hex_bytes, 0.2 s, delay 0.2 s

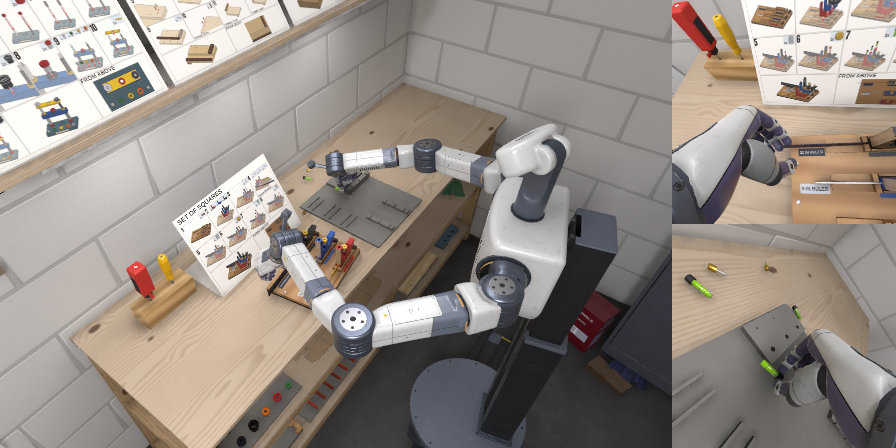R 23 1208 1440, 8 100 -2, 29 0 96, 1, tips 15 35 124, 16 59 125, 7 44 65, -10 41 58, -21 40 52. L -184 1105 949, 27 91 32, 96 -24 -11, 18, tips 15 -31 124, 21 -64 125, 4 -63 125, -12 -64 122, -27 -66 110. Base. Camera 1253, 0 70 72, 100 1 0

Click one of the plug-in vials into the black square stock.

7CF8197C67FB7FE7C7FE780C82E7F28107DD7F2800800800800800800800800800800800800800800800CF1800800800800800800800800800800800800800800800800800800
